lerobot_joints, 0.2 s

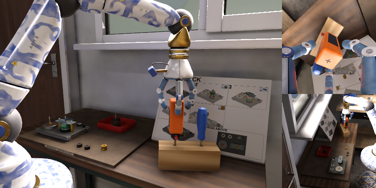R joints -3 25 -26 83 12 75 -71, 529 -123 202, 0 1 -100, 67 74 1, 66, tips 0 -41 147, 35 20 147, -36 21 147. Torso joints 374. Base. Camera 45 -561 377, 60 77 -20, 79 -62 -1
{"j1.pos": -3.5, "j2.pos": 24.8, "j3.pos": -26.0, "j4.pos": 83.3, "j5.pos": 11.7, "j6.pos": 74.8, "j7.pos": -71.2, "grip.pos": 46, "thumb_x.pos": 0.0, "thumb_y.pos": -40.9, "thumb_z.pos": 146.5, "index_x.pos": 35.2, "index_y.pos": 20.1, "index_z.pos": 146.7, "middle_x.pos": -35.5, "middle_y.pos": 20.7, "middle_z.pos": 146.6, "t1.pos": 373.8, "forward.pos": 0.0, "left.pos": 0.0, "turn_left.pos": 0.0}

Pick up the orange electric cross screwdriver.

{"j1.pos": -3.4, "j2.pos": 25.9, "j3.pos": -25.3, "j4.pos": 87.8, "j5.pos": 12.2, "j6.pos": 69.1, "j7.pos": -71.7, "grip.pos": 47, "thumb_x.pos": 0.0, "thumb_y.pos": -40.9, "thumb_z.pos": 146.6, "index_x.pos": 35.6, "index_y.pos": 20.2, "index_z.pos": 146.8, "middle_x.pos": -35.8, "middle_y.pos": 21.0, "middle_z.pos": 146.6, "t1.pos": 373.8, "forward.pos": 0.0, "left.pos": 0.0, "turn_left.pos": 0.0}
